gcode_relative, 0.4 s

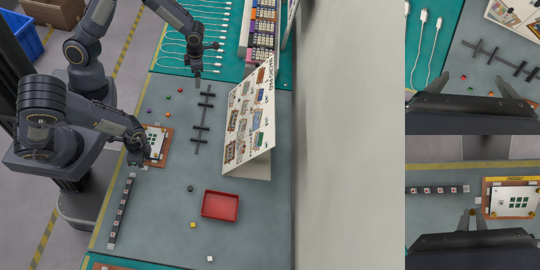R 352 -130 889, 0 -1 -100, -7 100 -1, 14. L 477 298 927, 1 0 -100, 34 -94 0, 110. Base. Camera 636 -608 1912, -7 53 -85, 99 16 2

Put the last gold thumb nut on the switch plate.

T1 G91 G1 X-37.3 Y53.4 Z-8.3 A0.2 B-0.3 C38.1 S0.2
T2 G91 G1 X0.0 Y0.4 Z-0.1
